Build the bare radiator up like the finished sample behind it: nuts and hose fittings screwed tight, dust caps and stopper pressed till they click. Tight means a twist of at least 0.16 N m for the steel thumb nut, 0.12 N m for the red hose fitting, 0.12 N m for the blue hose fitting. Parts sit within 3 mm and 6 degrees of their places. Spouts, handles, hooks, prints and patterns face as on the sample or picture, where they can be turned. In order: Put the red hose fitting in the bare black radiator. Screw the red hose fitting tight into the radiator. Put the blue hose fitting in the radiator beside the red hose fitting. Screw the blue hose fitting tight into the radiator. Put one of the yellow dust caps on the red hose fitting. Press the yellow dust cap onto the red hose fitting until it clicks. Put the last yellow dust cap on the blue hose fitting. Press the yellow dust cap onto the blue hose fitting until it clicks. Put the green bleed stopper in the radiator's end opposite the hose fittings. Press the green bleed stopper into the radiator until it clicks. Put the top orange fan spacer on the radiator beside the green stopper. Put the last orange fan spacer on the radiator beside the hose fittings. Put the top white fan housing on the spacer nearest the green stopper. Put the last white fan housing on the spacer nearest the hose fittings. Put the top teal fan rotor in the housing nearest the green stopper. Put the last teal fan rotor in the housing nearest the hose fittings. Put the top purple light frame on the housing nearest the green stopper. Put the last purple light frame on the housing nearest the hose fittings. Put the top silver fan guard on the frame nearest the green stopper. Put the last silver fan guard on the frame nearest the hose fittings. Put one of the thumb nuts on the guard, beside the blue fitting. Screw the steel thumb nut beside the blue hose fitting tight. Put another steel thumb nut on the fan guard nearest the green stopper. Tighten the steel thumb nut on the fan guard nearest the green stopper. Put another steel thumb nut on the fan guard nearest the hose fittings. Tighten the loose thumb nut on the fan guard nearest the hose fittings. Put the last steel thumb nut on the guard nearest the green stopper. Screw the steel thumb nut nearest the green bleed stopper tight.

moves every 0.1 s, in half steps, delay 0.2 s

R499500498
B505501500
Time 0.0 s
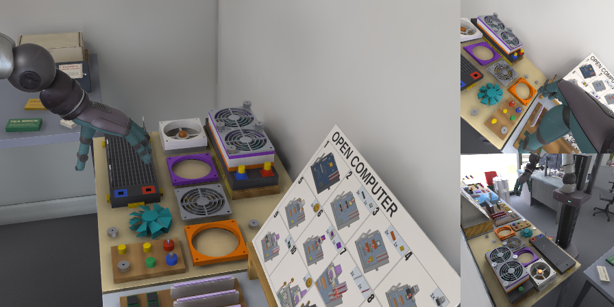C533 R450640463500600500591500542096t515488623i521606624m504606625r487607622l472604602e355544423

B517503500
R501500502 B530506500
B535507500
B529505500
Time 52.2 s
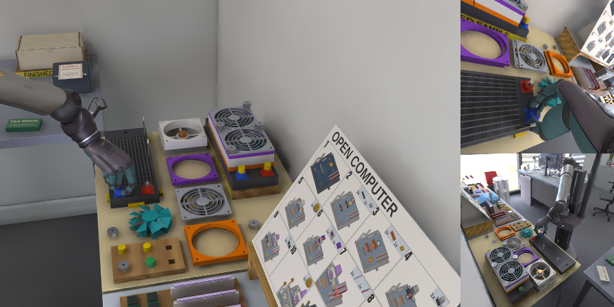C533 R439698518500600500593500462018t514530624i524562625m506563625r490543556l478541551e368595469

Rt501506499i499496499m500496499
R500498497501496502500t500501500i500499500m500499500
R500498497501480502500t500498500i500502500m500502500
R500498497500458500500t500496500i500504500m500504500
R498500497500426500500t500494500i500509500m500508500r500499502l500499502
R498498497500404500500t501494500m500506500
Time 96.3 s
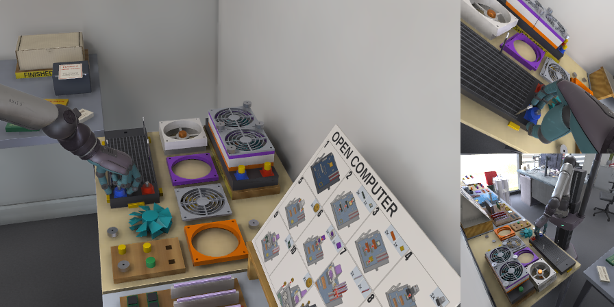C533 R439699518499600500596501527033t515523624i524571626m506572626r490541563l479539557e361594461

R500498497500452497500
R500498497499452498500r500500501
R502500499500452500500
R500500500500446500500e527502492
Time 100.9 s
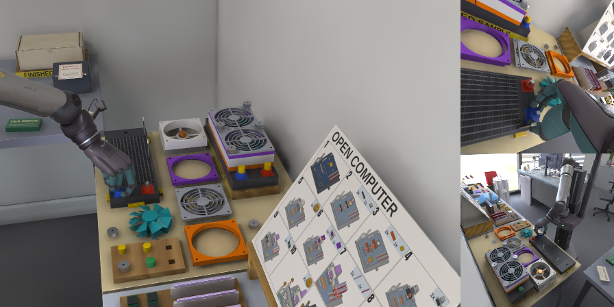C533 R439699518500600500594500467020t514528624i524563626m506563626r490543556l478542551e368595469

R498498497500406500500t501496500i500506500r500498506l501498505
R498498497502420499500m500503500r500498504l500499504
R500498497502436499500r500499507l500499503
R500498497502446499500r500499505l501498503
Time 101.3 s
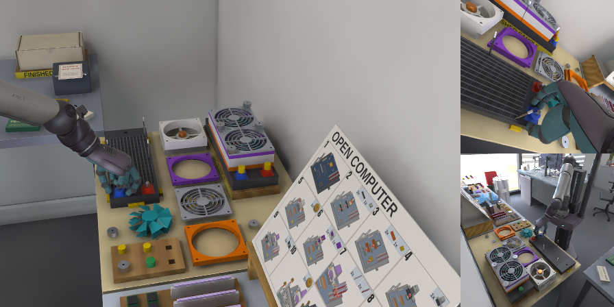C533 R439699518499600500599501513034t515522624i524571626m506571626r490542559l478540554e363594463

R500498497500450500500r500499505
R500498497499452498500r500500502l501499503
R500498497499452498500r500500501
R500498497502452499500
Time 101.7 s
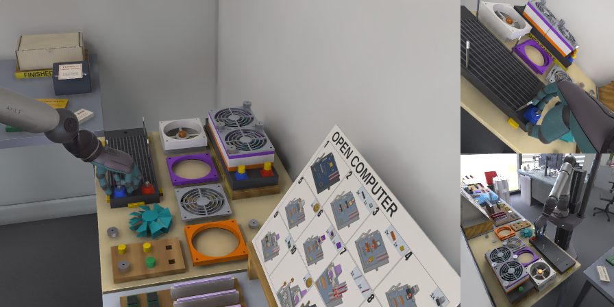C533 R439699518499600500590501543034t515522624i524571626m506571626r490540565l479538557e360594460

R500498497502452499500l500501501
R502498499502452499500
R500498500502450499500e524502492
R500498500500450500500
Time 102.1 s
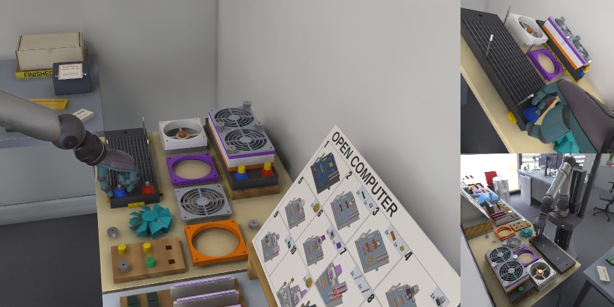C533 R439699518499600499576501565034t515522624i524571626m506571626r490540566l479539559e361594459

R500498500500442500500
R500498500500418500500
R500498500503402500500
R502498499503418500500
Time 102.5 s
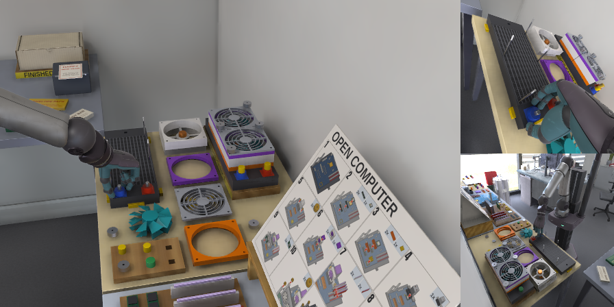C533 R439699518499600499557501582034t515522624i524571626m506571626r490540566l479539559e365594458

hold
hold
hold
hold
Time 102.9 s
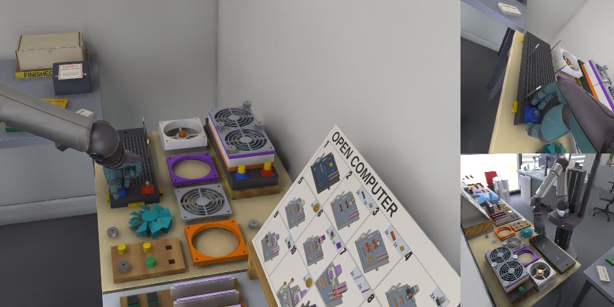C533 R439699518500600500515500599034t515522624i524571626m506571626r490540566l479539559e375596457

hold
Rt500511501i500487500m500488500
hold
Rt500512500i500492499m500489499
Rt500502499i499496499m500498499
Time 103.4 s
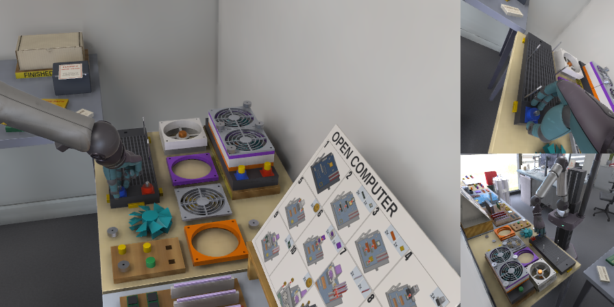C533 R439699518500600500514500599023t515527625i524565626m506565626r490540566l479539559e376596457

Rt501512496i498493498m500494497r500500499l500500499
Rt502521492i498488496m500490495r500500497l500500497
Rt503527490i497485495m500487494l501500497
Rr500500497
R499498498502512499500i497485495m499487494r500500497l501501498
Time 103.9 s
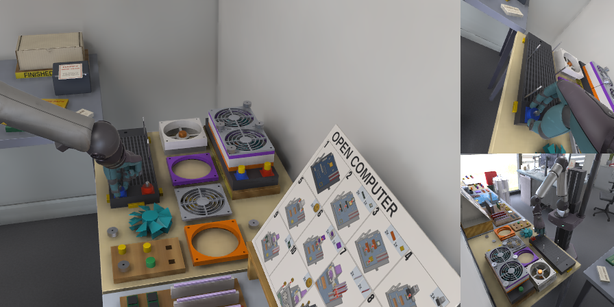C533 R439699518500600500514501599017t515530625i524562626m506562626r490540565l479539558e376596457

R499498498502534499500l501501498
R499498498500558500500r500500497l500500498
R499498498500576500500r500500497l500500498
R498500497499586498500
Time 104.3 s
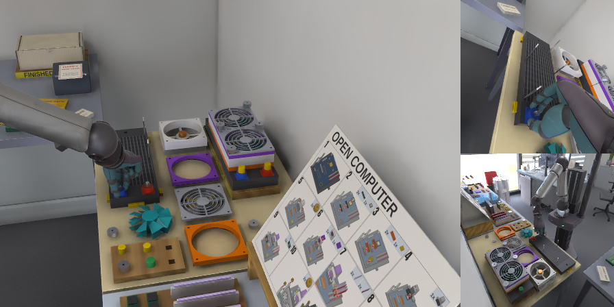C533 R439699518500600500520500598016t515530625i524561626m506562625r490540561l479540555e374596457

R498498497499578498500t503526490r500501497l500501498
R499498498500566497500
R499498498502554499500
R499498498502548499500
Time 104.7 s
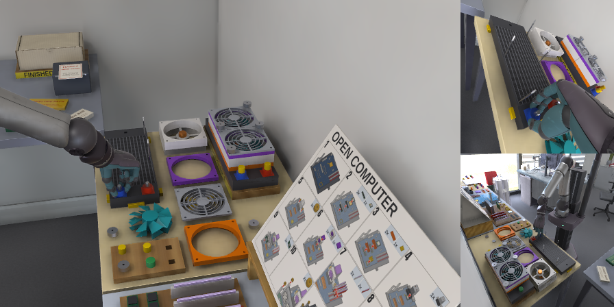C533 R439699518500600499560501580016t515531624i524561626m505562625r490540558l479540553e365594458

R499498498500546500500r499501499l500501499
R499498498500548500500
R499498498500548500500
R499498498500550500500m500486494r500502499
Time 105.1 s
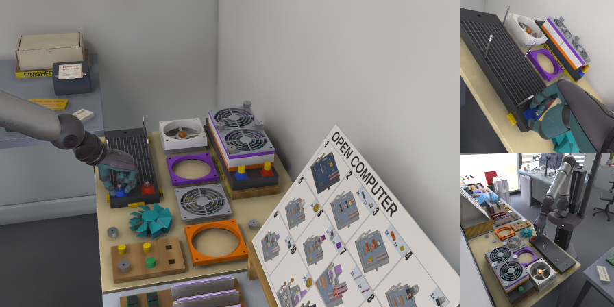C533 R439699518500600500580500559016t514531624i524561626m505562625r490541557l479541552e361594459

R500498497500550500500
R500498497500552500500
R499498496500568500500t508525491e513502523
R499498496499588498500
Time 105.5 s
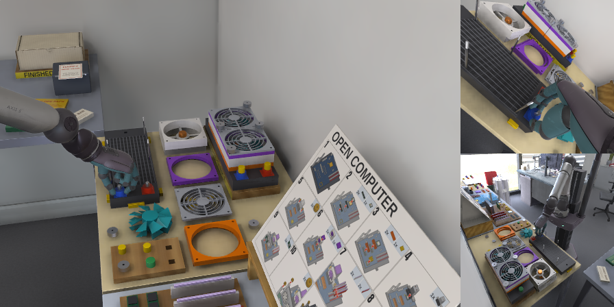C533 R439699519500600500593500536016t511531624i524560626m506563626r490543556l478542551e361594460

R499498496499580498500
R499498496499554498500t510525490
hold
Rt514526491m499484493
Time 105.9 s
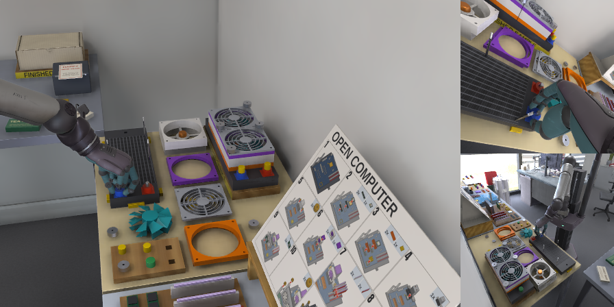C533 R439699519500600500600500497015t509531624i524560626m506563626r490543556l478542551e364594464

Rt515526491
hold
Rt511517495i498491497m499489496
Rt502504499i499498499m500497499
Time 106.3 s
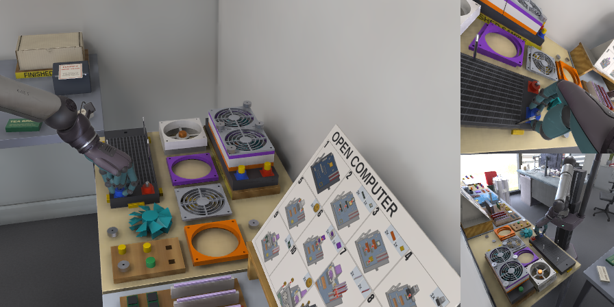C533 R439699519501600500599499486015t509531624i525560626m506563626r490543556l478542551e365595465

Rt499498500i500501500m500502500
Rt499496500i499503500m500504500
R498498497500502500500t501494500i500508500m500507500r500499501l500500501
Rt504491500i500511499m500509499r500498504l500499503
Rt505495500i499510499m500504499r500499503
Rt505498500i499504499r500498506l501498506
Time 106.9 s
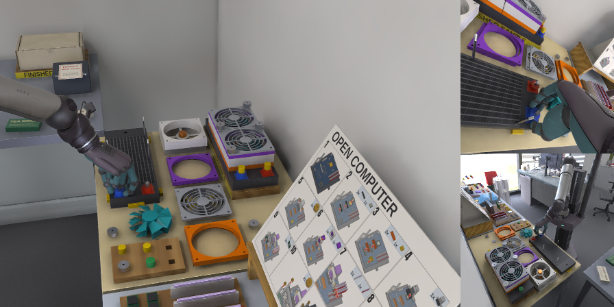C533 R439699518500600500599500486023t508527624i525564626m506567626r490543556l478542551e365595465

R500496497i499499500r500499504l500500503
R500486497r500500504l500500503
R504476489r500500503l500500502
R516474465500496500500
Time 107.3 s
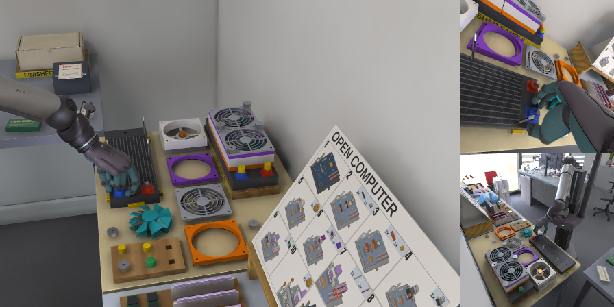C533 R439699518500600500599500485035t513522624i524573625m506572625r490541561l478540556e365595465

R529480437500492500500r500500502
R543488408500488500500r500500502l501500501
R551492394500486500500
R554494384500486500500
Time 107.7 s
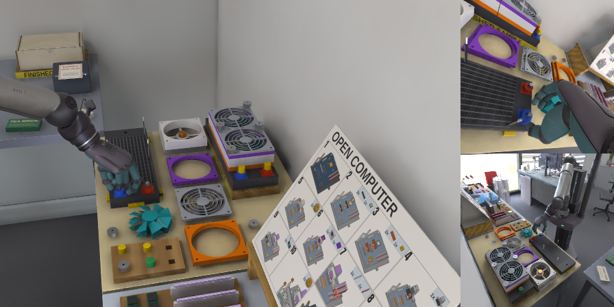C533 R441695514500600499599500487034t514522624i524571625m506571625r490541565l478540558e362594462

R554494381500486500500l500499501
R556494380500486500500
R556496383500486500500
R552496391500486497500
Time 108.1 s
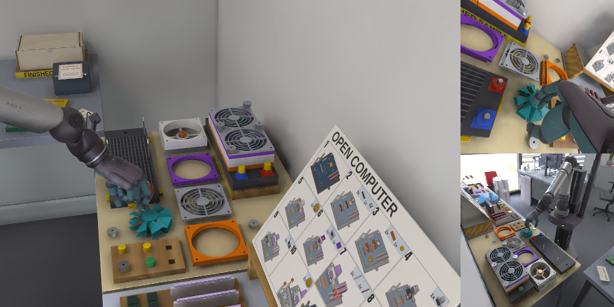C533 R449695499500600499600500494034t514522624i524571625m506571625r490541566l479540559e358594459

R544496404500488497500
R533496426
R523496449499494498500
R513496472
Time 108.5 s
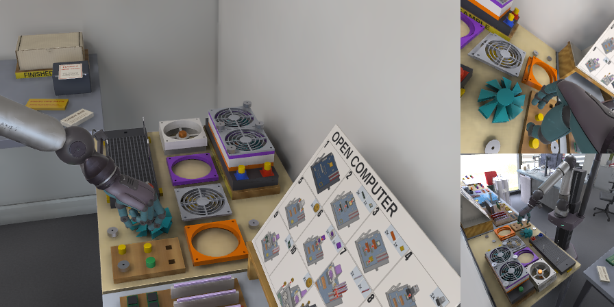C533 R459694479500600500600500502034t514522624i524571625m506571625r490541566l479539560e359594459

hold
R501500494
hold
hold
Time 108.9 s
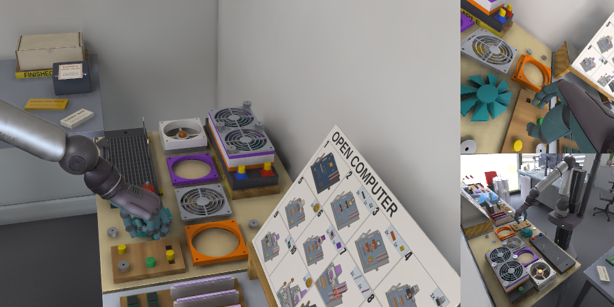C533 R462693473501600500600500505034t514522624i524571625m506571625r490541566l479539560e360594459

R511500494t501501500i500498500m500498500
R524500489501498502500t501503500m500499500r500500499
R547500479501496502500t501511498i499495499m500495499r500500498l500501498
R563500473t500502500i500498500m500498500r500500499l500500499
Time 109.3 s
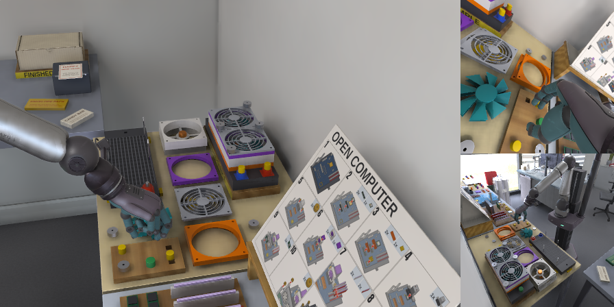C533 R463694472501600500600499505032t515523624i524570625m506570625r490541566l479539560e361594459

R563500473500496500500t501510498i499494499m500494498r500500498l501500498
R551500478t500500501i500499500m500499500r500500501l501500501
R530500484500498500500t501509498i500495499m500495499r500500498l500501499
R514500492t499494502i501503501m500503502r500500502l500500501
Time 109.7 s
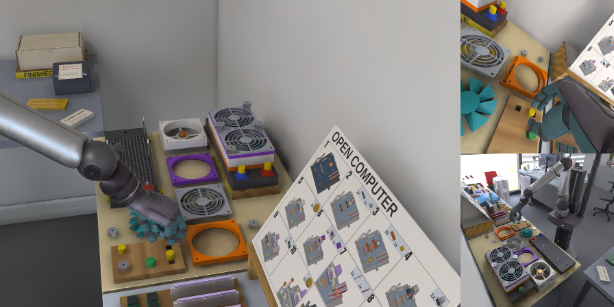C533 R472694468499600500600501507019t516531623i523565625m506566624r490541565l479539558e369595461

Rm500503501r500500501
Ri500504501
Rt500497500m500501500
hold
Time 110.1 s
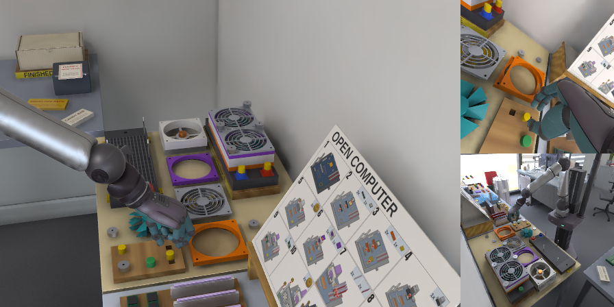C533 R475694467499600500600501508024t515528624i524567625m506567625r490540566l479539559e373595461

R499502498
R499510498
R499522498
R499536498500500497500
R499542498
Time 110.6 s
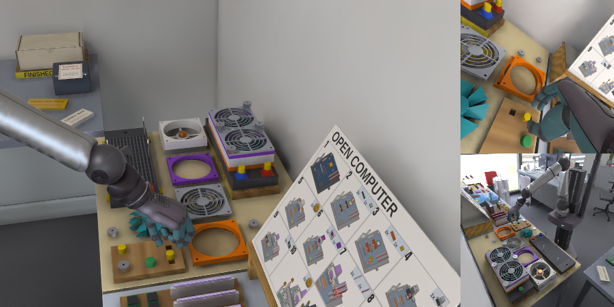C533 R475695467499600500600501508027t515526624i524567626m506568625r490540566l479539559e373596461

R499538498
R499526498
hold
hold
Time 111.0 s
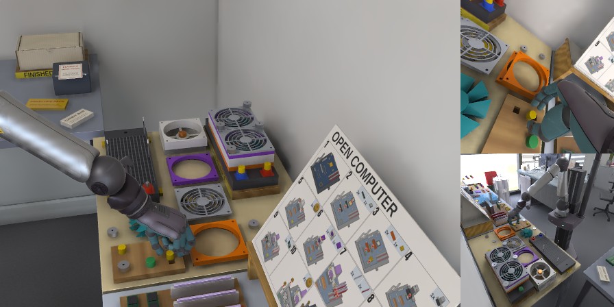C533 R475701467501600500600499508027t515526624i524567626m506568625r490540566l479539559e377596461

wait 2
Rt500505500i500495500m500495500
hold
Ri500494500m500495500
Rt500504500i500494500m500495500
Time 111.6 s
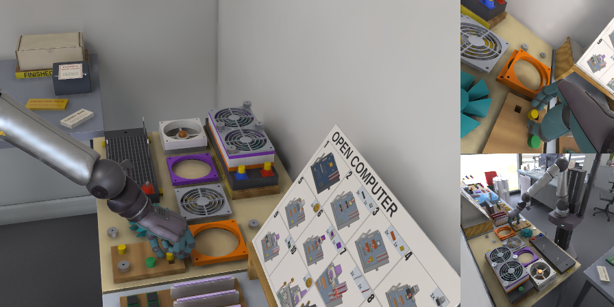C533 R475702467501600500600499508025t515527624i524567626m506567625r490540566l479539559e378597461

Ri500494500m500495500
Rt500503500i500494500m500495500
Rt500499500i500499499m500495500
Ri500500499m500495500
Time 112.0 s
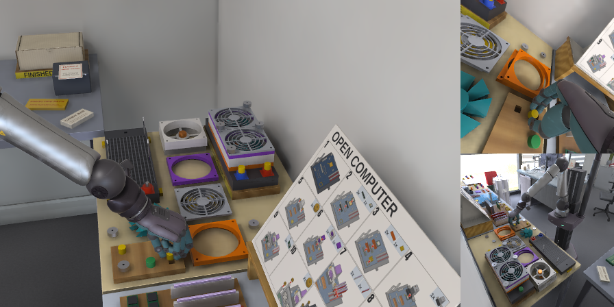C533 R475702467501600500600499508013t515532624i524559626m506560625r490540566l479539559e378597461

Rt501504499i499496499m500499499
Rt501511497i499494499m500499498r500500498l500500499
Rt501510498m500500499r500500497l501500497
Rm500498499
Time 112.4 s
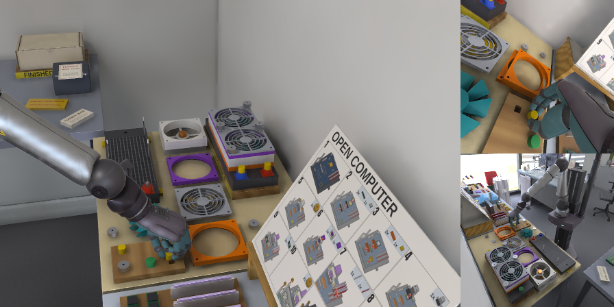C533 R475702467501600500600499508012t515530625i524558625m506556626r490540566l479539559e378597461

R497494500t501508498i499494498m500496498r500500497
R497482500r500500497l500500498
R496470511l500500498
R488464530t501509498r500500497l500500498
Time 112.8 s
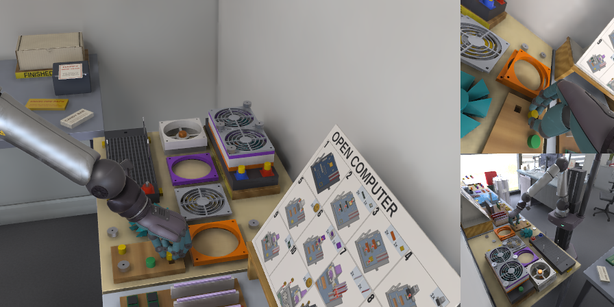C533 R475702467501600500600499508010t515533624i524557626m506558625r490540563l479539557e378597461

R478464560m500497499l501501498
R468466586r500501497l500501498
R461470606500502500500
R457470617
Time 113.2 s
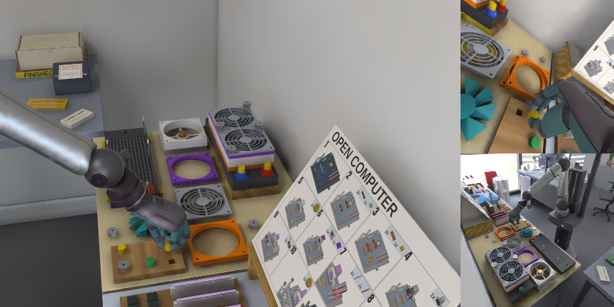C533 R474697471501600500600499508009t515532624i524557626m506557625r490540559l479539554e373596462

R458472622t502509497r499501498l500501499
R457470623500502500500t502510497i498494498
R458472622t502511496i498493497m499496498l500501499
R457474623501502502500m499495498r500502499l500501499
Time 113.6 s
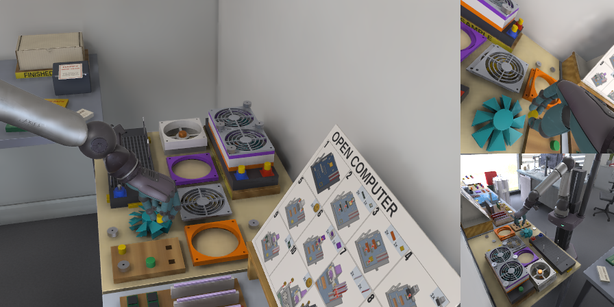C533 R468693487501600500600499507009t514533625i524557626m507558625r491541558l479540553e367595465

R457480617t502511497
R461488609
R468500589500502500500
R478512560
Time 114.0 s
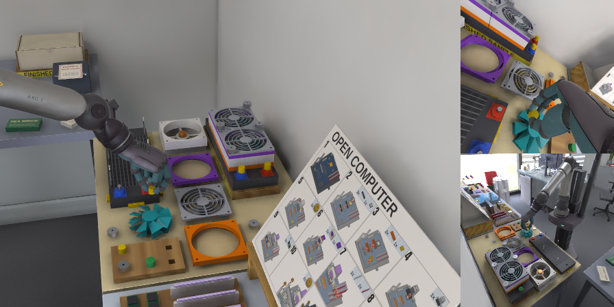C533 R460688509500600500600500506009t515533624i524556625m506557625r490543556l478542551e365595467

R487516533
R493512513
hold
hold
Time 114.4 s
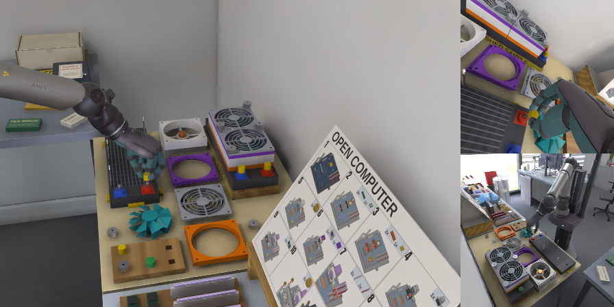C533 R456689521500600499600500505009t514533624i524556625m506557625r490543556l478542551e366595471

hold
R502508496501500502500
R503518495
R503526495
R500526497501500502500
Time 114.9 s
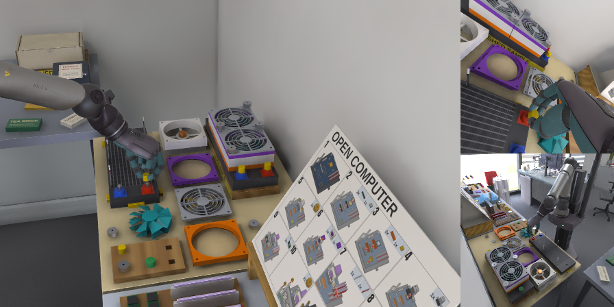C533 R456690522500600500600500505009t514533624i524556625m506557625r490543556l478542551e366596471

hold
Ri499492498m500497499
R499502498
hold
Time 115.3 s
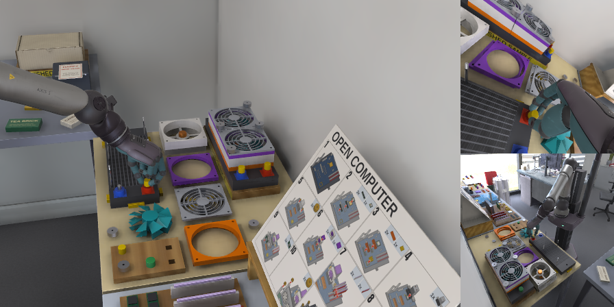C533 R456695522499600500600501505009t514533624i524556625m506557625r490543556l478542551e368596473

hold
hold
Rt502509498i498494498m500497499
Rt501503499i499498499m500499499
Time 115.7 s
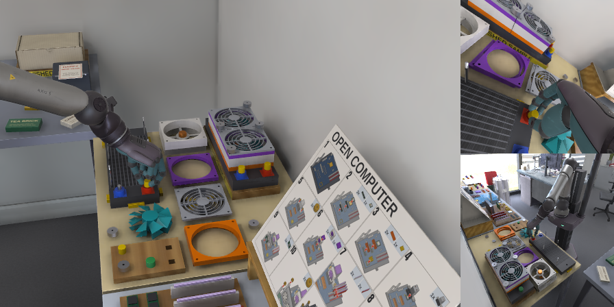C533 R456695522499600500600501505009t514533624i525556626m506557625r490543556l478542551e368596474

Rt500499500i500501500m500501500
Rt500497500i500503500m500503500
Rt500495500i500505500m500505500
Rt501491500i500513499m500511500r500498504l500498504
